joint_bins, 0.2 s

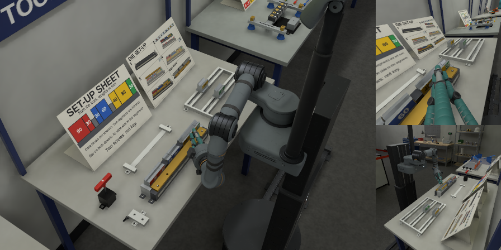R joints 10 -106 86 87 -69 101 114, 380 120 961, 70 -69 -20, -53 -69 49, 15. Torso joints 885. Base. Camera -223 1146 2295, 36 -58 -73, -85 -53 0

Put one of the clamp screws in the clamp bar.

130 127 129 125 132 122 129 17 128 128 128 128
